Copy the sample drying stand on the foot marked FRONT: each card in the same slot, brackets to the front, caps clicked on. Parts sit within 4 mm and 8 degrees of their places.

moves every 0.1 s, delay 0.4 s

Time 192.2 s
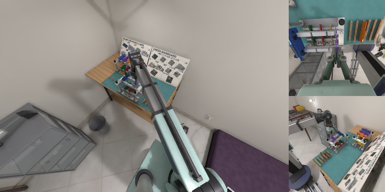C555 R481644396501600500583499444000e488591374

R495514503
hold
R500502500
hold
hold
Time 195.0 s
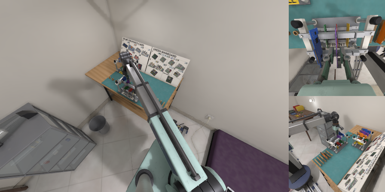C555 R467655405500600500583500444022e478601382

R501475499
R503460498
R512456492
R527465483
R541485473
R549505468
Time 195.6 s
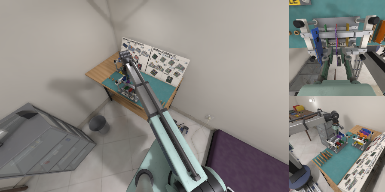C555 R467650405500600500583500444022e478595382

R551520467
R551529467
R551532467
R550533467
R550533468
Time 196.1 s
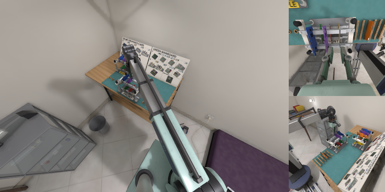C555 R482642395500600501583500444022e491590372

R549534468
R548536469
R546539470
R541542473
R532543479
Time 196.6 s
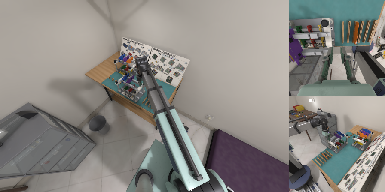C555 R500654383500600500583500444022e510602358

R522540486
R512534493
R505524497
R501513499
hold
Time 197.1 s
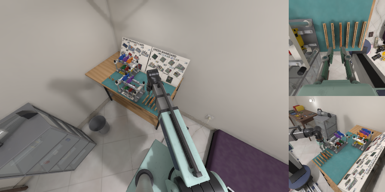C555 R518672371500600500583500444022e523616347

hold
R500500500
hold
R500501500
R500505500
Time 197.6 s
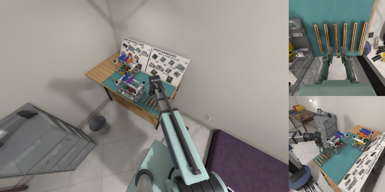C555 R519679370500600500583500444022e524621346

R500510500
R500515500
R500517500
R500519500
R499518500
R499518500
R499517500
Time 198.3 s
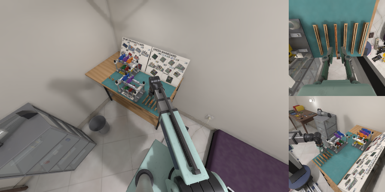C555 R519682370500600500583500444022e524625346

R500512500
hold
hold
hold
R500500500500500500478
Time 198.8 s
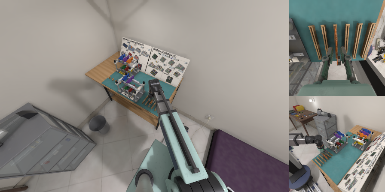C555 R519689370500600500583500444022e524630346

hold
hold
hold
hold
hold
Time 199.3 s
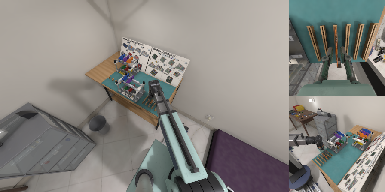C555 R519690370500600500583500444014e524631346

R501499499
R501494500
R501486500
R500475500
R499466500
R494454504
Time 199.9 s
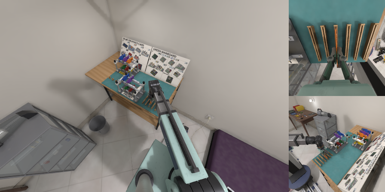C555 R519689371500600501583500444000e524631346

R486446509
R477443515
R468444520
R461450525
R455455529
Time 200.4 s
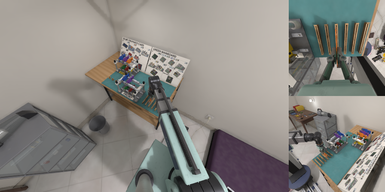C555 R517676372500600501583500444000e522619347

R452460531
R450463533
R449466533
R449468533
R453479531
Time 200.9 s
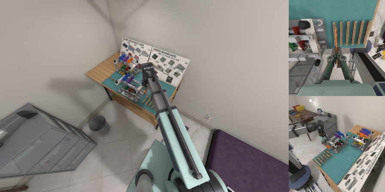C555 R500654383501600500583500444000e509602358

R459492527
R472506518
R484514510
R495513503
hold
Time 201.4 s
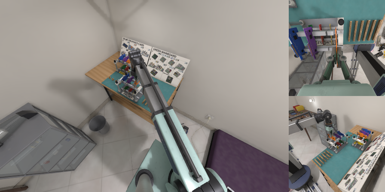C555 R483644395501600500583500444000e492592372

hold
hold
R500500500
hold
R499501500
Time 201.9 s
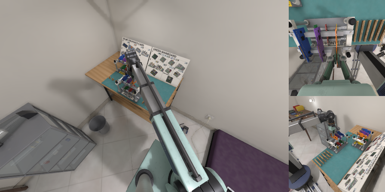C555 R479648397500600500583500444000e488595374

R499502500
R498504500
R499506500
R499507500
R500507500
R500507500
R500507500
R500508500
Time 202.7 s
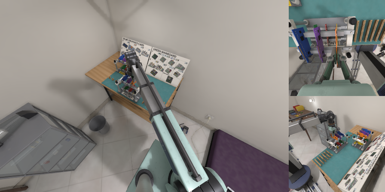C555 R479650397500600500583500444000e488597374

R500508500
R500508500
R500507500
hold
hold
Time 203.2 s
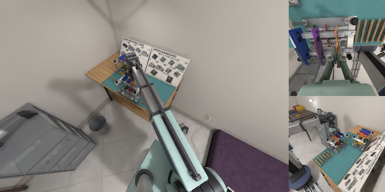C555 R479653397500600500583500444000e488599374

R500500500
hold
hold
hold
R500500500500500500534
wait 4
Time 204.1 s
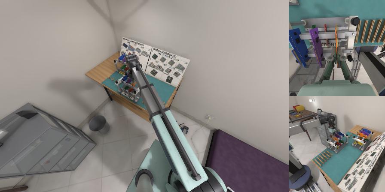C555 R479654397500600500583500444000e488600374

hold
hold
R500495500
R500487500
R499472499
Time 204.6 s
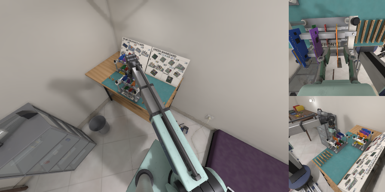C555 R479654397500600500583500444040e488600374

R498456498
R493446490
R486444479
R479454468
R475468463
R478486467
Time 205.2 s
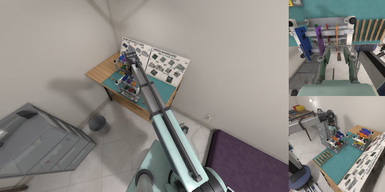C555 R478643396500600501583500444040e487590373

R485501476
R492509487
hold
hold
hold
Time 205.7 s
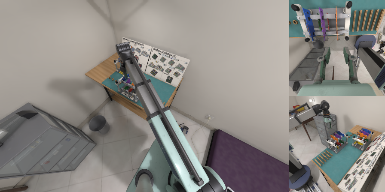C555 R470630384500600501583500444040e480580362

hold
hold
hold
hold
hold
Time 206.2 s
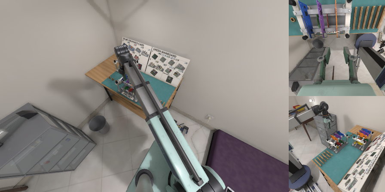C555 R469632383500600500583500444040e480582361

hold
hold
hold
hold
hold
